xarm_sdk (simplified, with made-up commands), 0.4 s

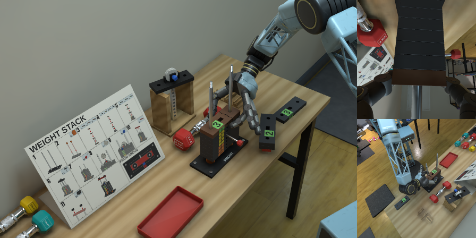R 710 151 166, -32 78 -54, -93 -37 1, 66, tips 0 -46 175, 30 124 157, 0 43 178, -30 122 160. Camera -248 825 1186, 67 -35 -66, -49 -87 -4
arm.set_servo_cartesian([710.3, 151.1, 165.7, 179.0, 57.2, -69.2])
arm.set_gripper_position(366)
arm.move_thumb(0.0, -45.8, 175.5)
arm.move_index(30.3, 124.2, 157.2)
arm.move_middle(0.0, 43.1, 177.7)
arm.move_ring(-30.3, 121.5, 159.8)

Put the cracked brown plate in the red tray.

arm.set_servo_cartesian([707.4, 159.7, 165.7, 179.1, 57.2, -69.1])
arm.set_gripper_position(298)
arm.move_thumb(0.0, -43.5, 176.1)
arm.move_index(30.3, 125.1, 156.9)
arm.move_middle(0.0, 42.1, 178.1)
arm.move_ring(-30.3, 123.5, 158.7)
